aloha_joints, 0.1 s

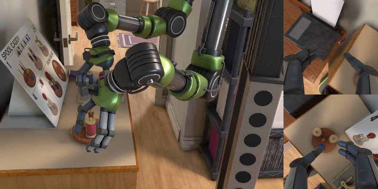R joints -47 35 72 38 -102 67, 464 298 1130, 23 29 -93, 94 -32 13, 38, tips 0 -28 145, 12 27 146, -12 27 146. L joints 62 4 119 48 -102 82, 387 583 1157, 35 35 -87, 71 -71 0, 67, tips 0 43 145, 12 -42 146, -12 -42 146. Torso joints 827. Base. Camera 173 1203 1629, 12 -87 -47, -99 -16 5
[1.082, 0.077, 2.069, 0.841, -1.783, 1.423, 0.53, 0.000, 0.043, 0.145, 0.012, -0.042, 0.146, -0.012, -0.042, 0.146, -0.823, 0.610, 1.258, 0.671, -1.782, 1.171, 0.30, 0.000, -0.028, 0.145, 0.012, 0.027, 0.146, -0.012, 0.027, 0.146, 0.827, 0.000, 0.000, 0.000]

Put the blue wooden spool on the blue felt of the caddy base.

[1.084, 0.078, 2.067, 0.841, -1.783, 1.422, 0.54, 0.000, 0.043, 0.145, 0.012, -0.041, 0.146, -0.012, -0.041, 0.146, -0.720, 0.490, 1.450, 0.694, -1.793, 1.293, 0.30, 0.000, -0.028, 0.145, 0.012, 0.027, 0.146, -0.012, 0.027, 0.146, 0.827, 0.000, 0.000, 0.000]
